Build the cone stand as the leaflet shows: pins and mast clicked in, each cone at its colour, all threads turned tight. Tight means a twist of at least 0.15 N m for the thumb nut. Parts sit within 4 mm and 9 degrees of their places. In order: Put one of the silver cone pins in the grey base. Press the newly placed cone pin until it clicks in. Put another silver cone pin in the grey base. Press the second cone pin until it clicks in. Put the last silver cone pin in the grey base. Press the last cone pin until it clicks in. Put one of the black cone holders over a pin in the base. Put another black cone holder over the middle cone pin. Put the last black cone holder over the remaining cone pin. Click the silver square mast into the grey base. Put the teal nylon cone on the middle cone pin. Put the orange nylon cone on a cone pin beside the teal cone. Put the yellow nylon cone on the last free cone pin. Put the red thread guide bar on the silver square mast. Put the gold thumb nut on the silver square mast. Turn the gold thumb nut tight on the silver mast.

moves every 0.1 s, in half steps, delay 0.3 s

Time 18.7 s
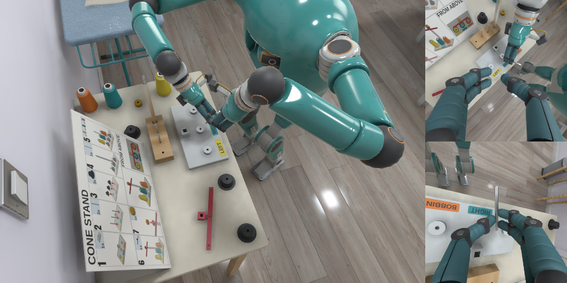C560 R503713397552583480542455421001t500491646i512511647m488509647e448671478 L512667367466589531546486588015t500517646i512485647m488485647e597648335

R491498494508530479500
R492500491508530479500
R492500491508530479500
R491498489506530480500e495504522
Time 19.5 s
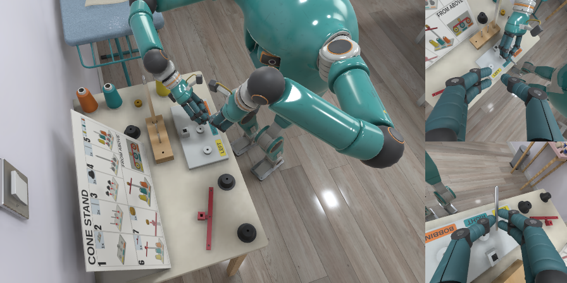C560 R500711395563567461487460409001t500491646i512511647m488509647e445677489 L512667367466589531546486588015t500517646i512485647m488485647e597648335

R492498491508528479500
R494500490508530479500
R494500490508530479500
R494500490508530479500
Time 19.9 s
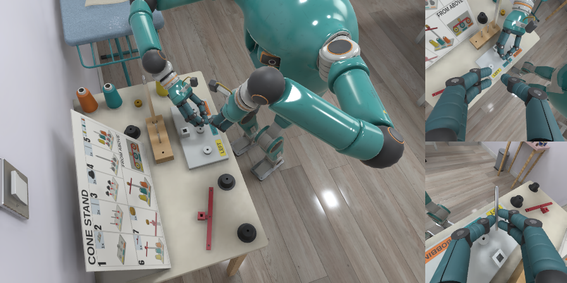C560 R498711392564558450460469414001t500491646i512511647m488509647e445679494 L512667367466589531546486588015t500517646i512485647m488485647e597648335

R492500491508530479500 L499506503
R492500491508530479500 L491534515
R494498490507526481500e496484509 L479562527
R496498493504516488500 L475580535
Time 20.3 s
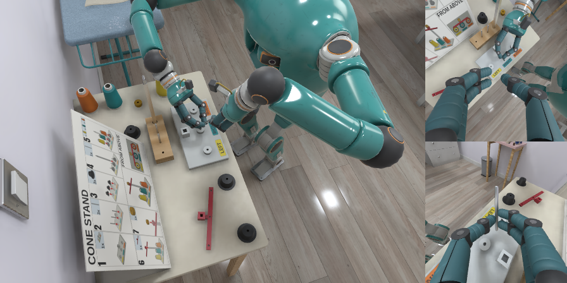C560 R497711389560552439437483424001t500491646i512511647m488509647e444680497 L512667367466589531546486588015t500517646i512485647m488485647e597648335

R499500498 L473584536
L477574531500502500500
R500500500 L483558525
L490532514
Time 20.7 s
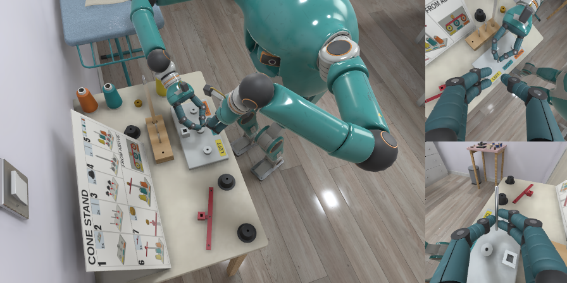C560 R495710387555547431423495436001t500491646i512511647m488509647e444678500 L508679372467589531546486588015t500517646i512485647m488485647e595652334

L498510504
hold
hold
L496520505499498498500
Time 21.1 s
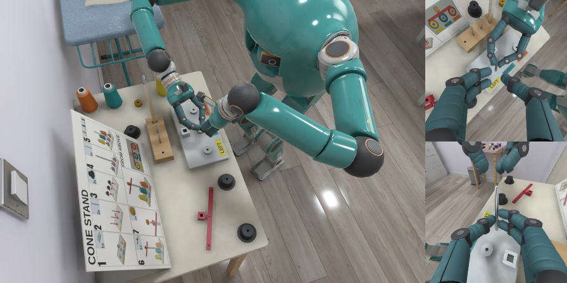C560 R495710387554547430423496437001t500491646i512511647m488509647e444678500 L504692377467589532547486587015t500517646i512485647m488485647e591657333

L490540511495498496500
L488546515
L486544516
L492528510
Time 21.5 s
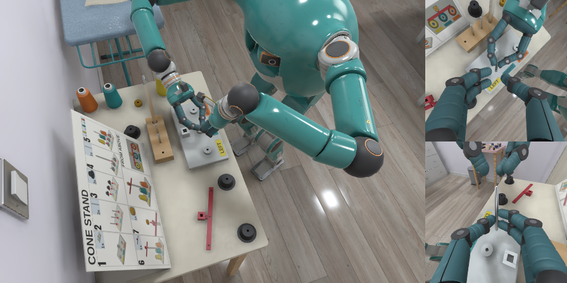C560 R495710387554547430423495437001t500491646i512511647m488509647e444678500 L504694378467589531546486588015t500517646i512485647m488485647e590658333

hold
hold
Lt500495500i500504500m500504500
Lt500494500i500505500m500505500
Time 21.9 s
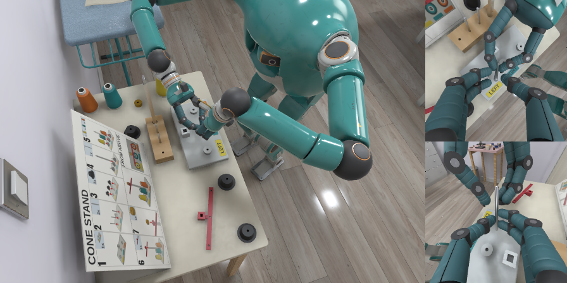C560 R495710387554547430423495437001t500491646i512511647m488509647e444678500 L501702380468590529546487588015t500517646i512485647m488485647e587662333

Lt500494500i500505500m500505500
Lt500494500i500506500m500506500
Lt500494500i500505500m500505500
Lt500495500i500506500m500506500
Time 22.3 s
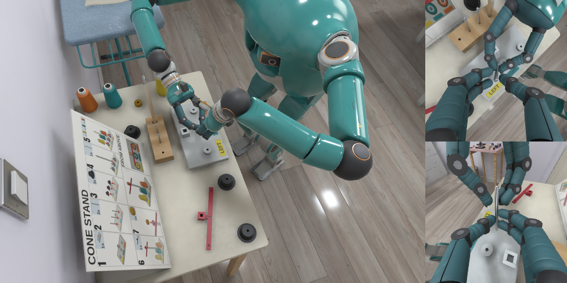C560 R495710387554547430423495436001t500491646i512511647m488509647e444678500 L501702380468590529546487588008t500513646i512488647m488488647e587662333

Lt500498499i500502499m500501499
Lt500496497i500504497m500502498
Lt500494496i500505497m500503498
hold
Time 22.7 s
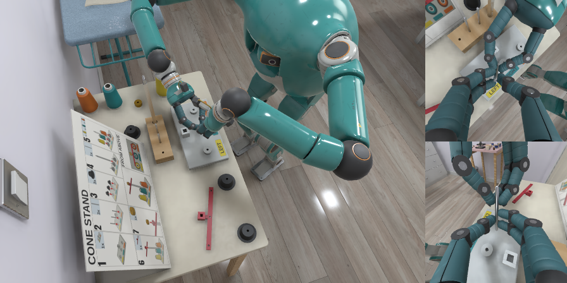C560 R495710387554547430423495437001t500491646i512511647m488509647e444678500 L501702380468590529546487588000t500508647i512491648m488493647e587662333

Lt500494498i500506498m500503499
Rt500506498i500496499m500495498
Rt500502499i500499499m500498499
Rt500499500i500501500m500501500
Rt500498500i500502500m500502500 Li500507498
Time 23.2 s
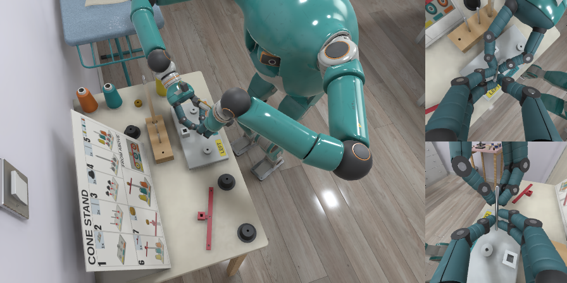C560 R495710387554547430423495437001t500491646i512511647m488509647e444678500 L501702380468590529546487588000t500507645i512491647m488496645e587662333

Rt500497500i500503500m500504500
Rt500496500i500504500m500505500
Rt500490500i500508500m500508500
Ri500505500
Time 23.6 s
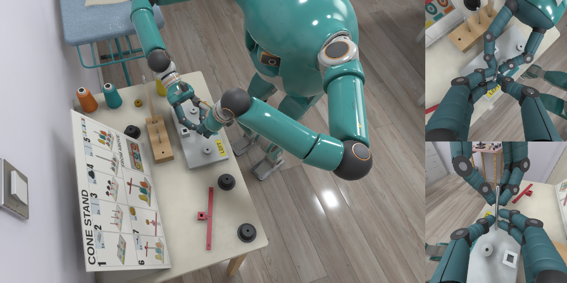C560 R495710387554547430423495437005t500490646i512512647m488511647e444678500 L501702380468590529546487588000t500506645i512491647m488496645e587662333

Rt500494499i500503499
hold
Li500508497
hold
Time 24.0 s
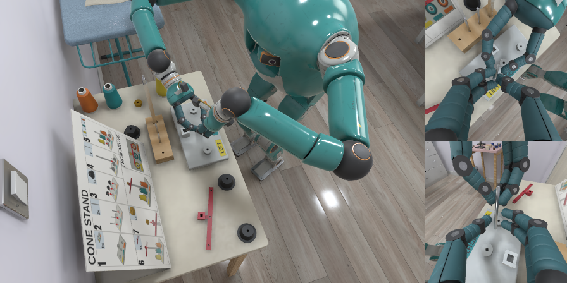C560 R495710387554547430423495436019t500482646i512518647m488517647e444678500 L501702380468590529546487588000t500506645i512492647m488496645e587662333

R496496505
R479482527
R459466552501500502500
R452460563506502510500
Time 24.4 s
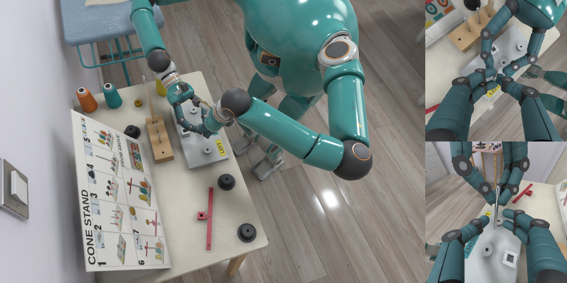C560 R495710388555547430423495436022t500480645i512519646m488519647e444678500 L501702380468590529546487588000t500506645i512492647m488496645e587662333

R452460566513504520500 L500502500499500498500
R455462564517506527500 L501506494487502491500
R456466561521506529500e507422545 L501512487475504483500e459480507
R449466558522506531500 L500516486470504479500
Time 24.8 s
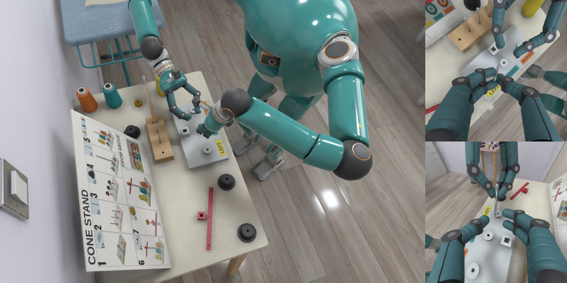C560 R488704397552550431422494437022t500480645i512519646m488519647e443673510 L501702381468590529546487588000t500506645i512492647m488496645e587662333

R447464550519506530500 L500516486469504477500
R442464543519508530500 L503516486469506477500
R438462537522508531500 L501518487471504480500
R434462527522506531500 L501526490480502487500
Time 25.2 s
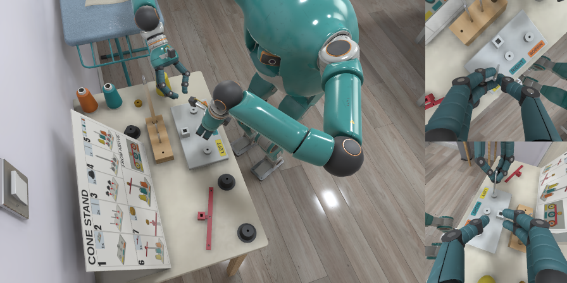C560 R477696411536569437422486439022t500480645i512519646m488519647e444657521 L502705378479596516547495588000t500506645i512492647m488496645e579659335

R432462519519506530500 L501532494487502491500
R431464510519506530500 L501524497
R428466503522506531500
R426466492522508531500e501468452
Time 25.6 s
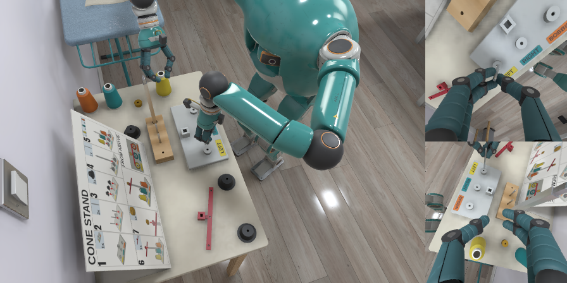C560 R461687420512585449423476441022t500480645i512519646m488519647e446647523 L502711375494600496550506587000t500506645i512492647m488496645e568659338

R425468486519508530500
R429470485519506530500
R437472486517506527500
R461482491511504517500
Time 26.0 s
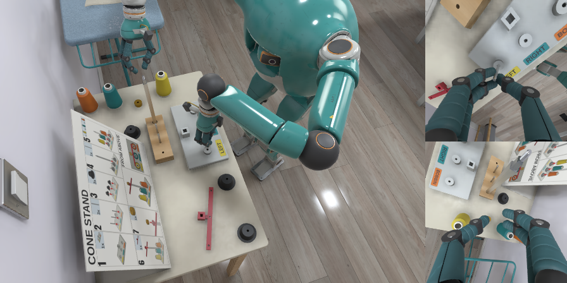C560 R446681421492592462426469441022t500480645i512519646m488519647e446642516 L503713375496600494550507586000t500506645i512492647m488496645e568659338

hold
hold
hold
L503502498
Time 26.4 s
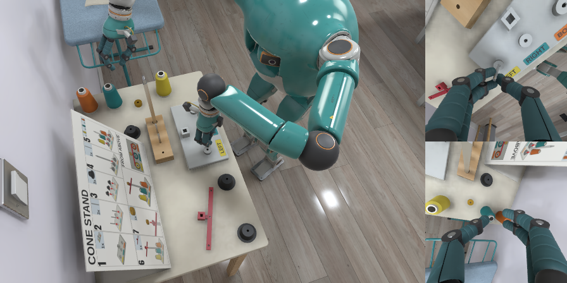C560 R433675419473593474430463439022t500480645i512519646m488519647e447639506 L503713375495600495550507586000t500506645i512492647m488496645e568659338

L507502496
hold
L502500499
hold
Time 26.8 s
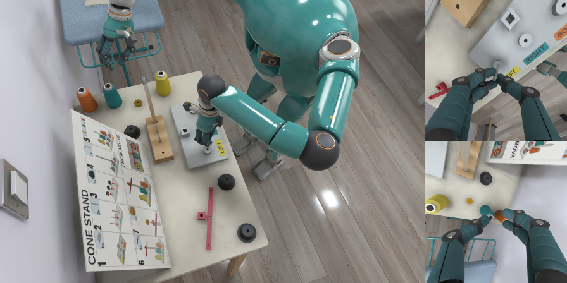C560 R433675419473593474430463439022t500480645i512519646m488519647e447639506 L503713375495600495550507586000t500506645i512492647m488496645e568660338

Lt500496498i500508496
L501500502
L504502502495500503500
L505504504492500505500
L504508502
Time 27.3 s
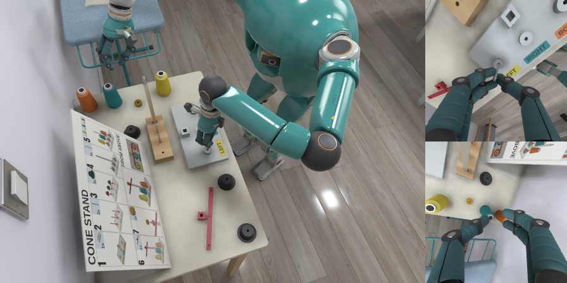C560 R433675419473593474430463439022t500480645i512519646m488519647e447639506 L503713374495600495550507586000t500506645i512492647m488496645e569660338

L501510502498500501500
L500512500
L500512500
L500512500
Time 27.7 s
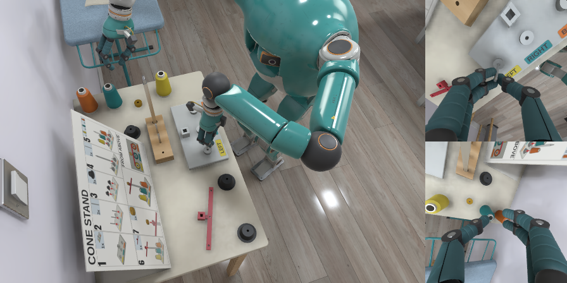C560 R433675419473593474430463439022t500480645i512519646m488519647e447639506 L504714375493599491550512586000t500507645i512493646m488496645e569660338

L500512500
hold
L500498500
L500498500
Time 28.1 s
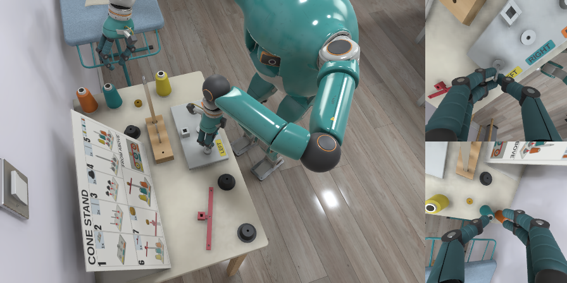C560 R433675419473593474430463439022t500480645i512519646m488519647e447639506 L504716375493599491550512586000t500507645i512493646m488496645e569661337

hold
hold
hold
hold
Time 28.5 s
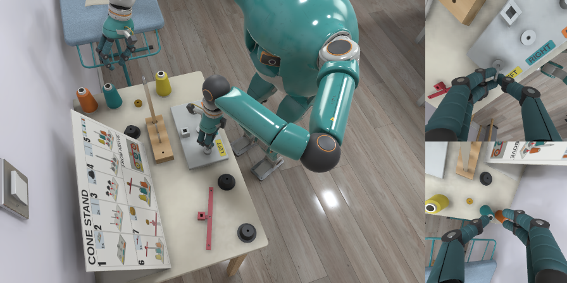C560 R433675419473593474430463439022t500480645i512519646m488519647e447639506 L504716375493599491550512586000t500507645i512492646m488496645e569661337

L505500497
L508500495t500496499i500506498
Lt500499500i500502500m500501500
Lt500501500i500499500m500499500
Lt500502500i500498500m500497500
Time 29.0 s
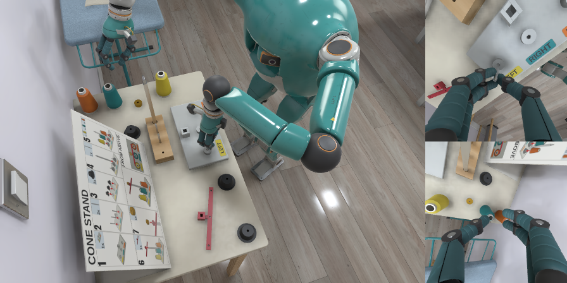C560 R433675419473593474430463439022t500480645i512519646m488519647e447639506 L505716374493599491550512586000t500507645i512492646m488496645e569661337

Lt500503499i500497499m500496500
Lt500505499i500496499m500495500
Lt500507500i500494500m500493501
Li500496500m500494501
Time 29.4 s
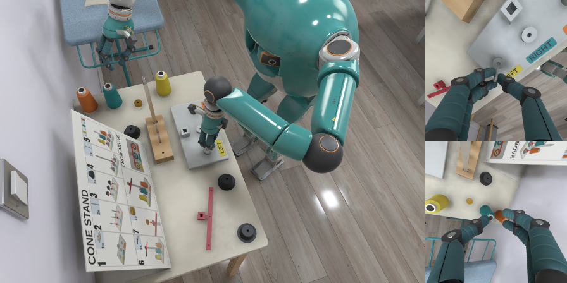C560 R433675419473593474430463439022t500480645i512519646m488519647e447639506 L505716374493599491550512586000t500508646i512490647m488495645e570661337

Lm500495501
Lm500497501
L500496500502500499500
L501478497512500493500
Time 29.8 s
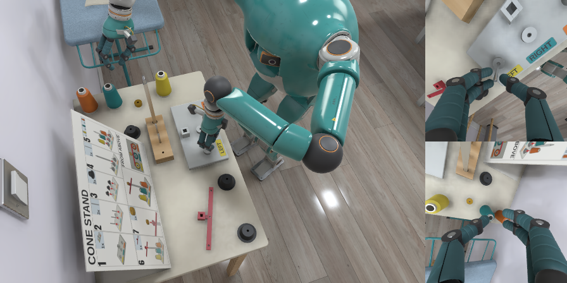C560 R433675419473593474430463439022t500480645i512519646m488519647e447639506 L505716374493599491550512586011t500515645i512486646m488488646e570661337

L498458494522500486500
L497458492527500483500
L495468492529500482500
L493480488529500482500
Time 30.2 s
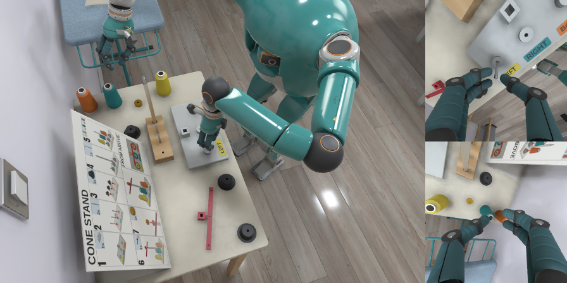C560 R433675419473593474430463439022t500480645i512519646m488519647e447639506 L505713374497600497550504587013t500516645i512485646m488486646e570660337

L491492486527500483500
L495500492517500489500
hold
L500500500
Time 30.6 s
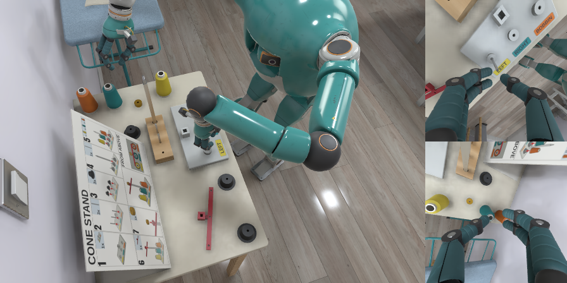C560 R433675419473593474430463439022t500480645i512519646m488519647e447639506 L504707372510598519549479585013t500516645i512485646m488486646e569660338

hold
L499502498
L492512498
L485520498
L488518500498500501500
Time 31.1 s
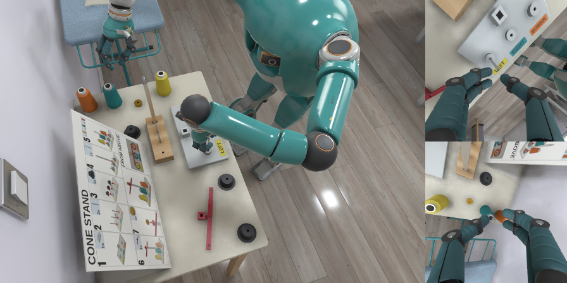C560 R433675419473593474430463439022t500480645i512519646m488519647e447639506 L504707371513596523548473583013t500516645i512485646m488486646e567661338

L494512502
L496508500497502499500
L494510502
L496514500500500500500
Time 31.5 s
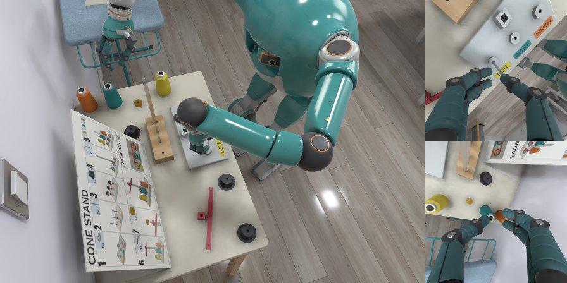C560 R433675419473593474430463439022t500480645i512519646m488519647e447639506 L502710371513597523548474584013t500516645i512485646m488486646e565662339

L499518498
L502516499
L502512499
hold
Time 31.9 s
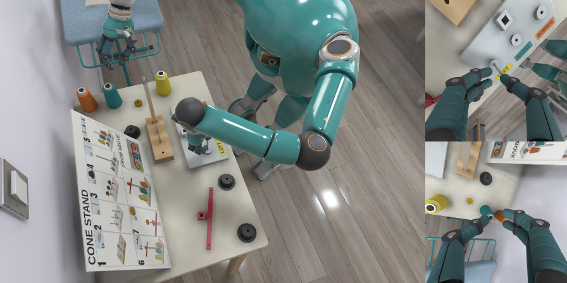C560 R433675419473593474430463439022t500480645i512519646m488519647e447639506 L500711371513597522549474583013t500515645i512485646m488486646e564663339

Lt500501501
L502508499
L504494502493500504500
L508480505486500509500t500501502
L510482508481498514500
L515492512475498520500t500499500
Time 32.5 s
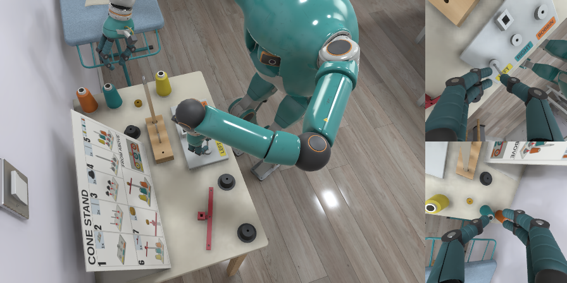C560 R433675419473593474430463439022t500480645i512519646m488519647e447639506 L501712371513597522549474583012t500515645i512485646m488486646e564664339

L515506512473500521500t500499499
L512520511477500517500e516492495
L507546507486500509500e511506495
L502562503495500503500e505524497
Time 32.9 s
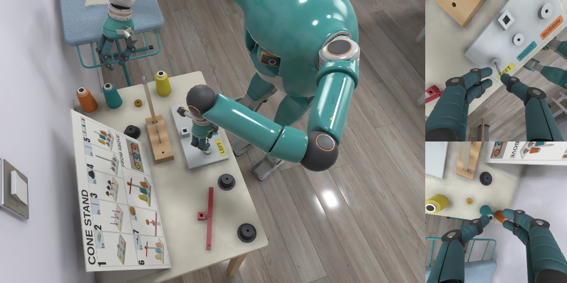C560 R433675419473593474430463439022t500480645i512519646m488519647e447639506 L503709373502600508550491586013t500516646i512485646m488486646e568660338

L500546500
hold
hold
Lt500496500i500503500m500504500
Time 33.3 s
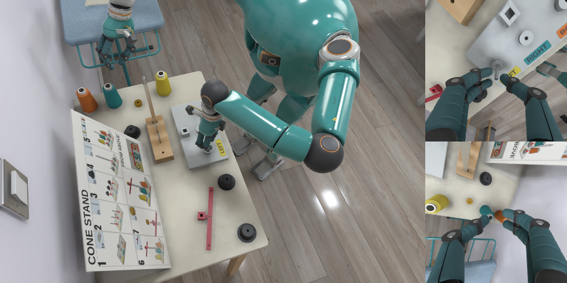C560 R433675419473593474430463439022t500480645i512519646m488519647e447638506 L504719374494600497550505586013t500515645i512485646m488486646e570663337

Lt500495500i500504500m500505500
hold
Lt500495500i500504500m500505500
Lt500495500i500504500m500505500
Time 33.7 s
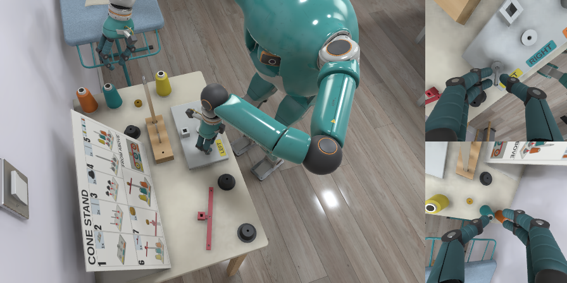C560 R433675419473593474430463439022t500480645i512519646m488519647e447638506 L504720374494600497550505586010t500514645i512486646m488487647e570663337

Lt500495500i500504500m500505500
Lt500501500i500504500
L500498500t500498499i500501500m500501500
L500494500t500495497i500503498m500502498
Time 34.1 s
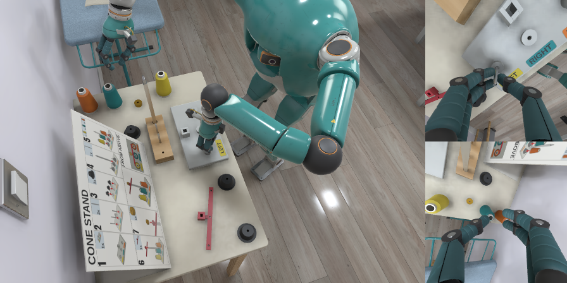C560 R433675419473593474430463439022t500480645i512519646m488519647e447638506 L504720374494600497550505586000t500509646i512491646m488493647e570663337

L500492500
L500492500t500495498m500501499
Li500503499m500501500
Li500504499
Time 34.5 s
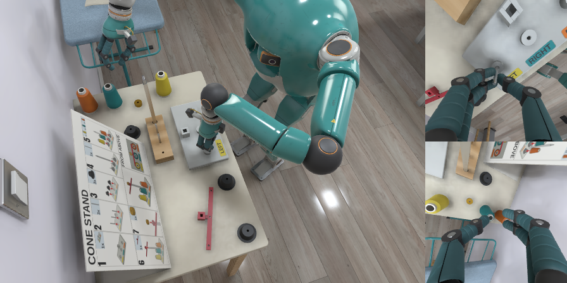C560 R433675419473593474430463439022t500480645i512519646m488519647e447638506 L504719374494600497550505586000t500508645i512491647m488496646e570663337

Lt500495498i500505498m500502499
Lt500494498i500506498m500503499
Lt500493497
L500502500i500507497m500503499
L500504500t500495498i500505498
L500504500t500499499i500502499m500501499
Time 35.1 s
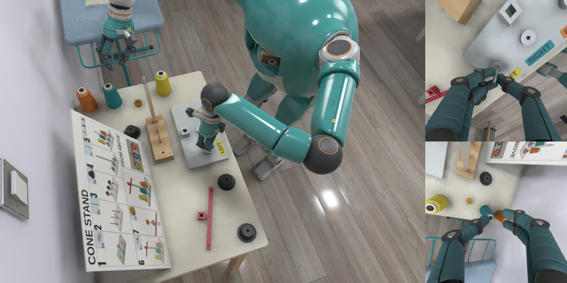C560 R433675419473593474430463439022t500480645i512519646m488519647e447638506 L504719374494600497550505586000t500507645i512491647m488497645e570662337

Lt500501500i500499500m500499500
Lt500503500i500498500m500497500
Lt500504500i500496500m500496500
Lt500505500i500495500m500495500
Lt500508500i500493500m500490501
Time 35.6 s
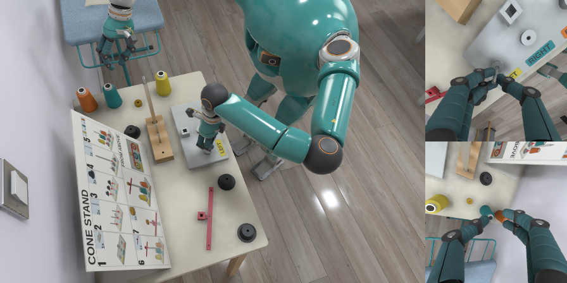C560 R433675419473593474430463439022t500480645i512519646m488519647e447638506 L504719374494600497550505586000t500507645i512490647m488496645e570662337

Li500496500
Lm500493501
hold
L500494500
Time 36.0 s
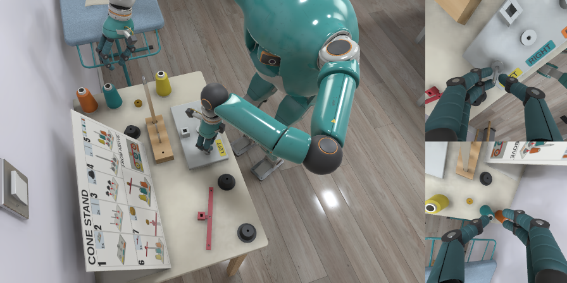C560 R433675419473593474430463439022t500480645i512519646m488519647e447638506 L504719374494600497550505586010t500514645i512485647m488490646e570663337

L500466500m500499500
L491438501
L462442507500498500500
L430464513499494498500
